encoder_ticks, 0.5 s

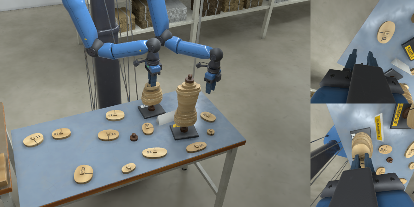R joints -52 12 96 0 -108 -38, 341 118 197, 0 0 -100, 100 0 0, 17. L joints 34 9 86 0 -95 -7, 423 444 121, 0 0 -100, 44 -90 0, 34. Torso joints 781. Base. Camera 1633 -470 1166, -71 34 -62, 41 91 3
1457,2184,3141,2049,817,1618,17,2430,2149,3032,2047,962,1967,34,781,0,0,2048

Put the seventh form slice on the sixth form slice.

1458,2180,3121,2049,841,1617,0,2430,2149,3031,2047,962,1967,34,781,0,0,2048
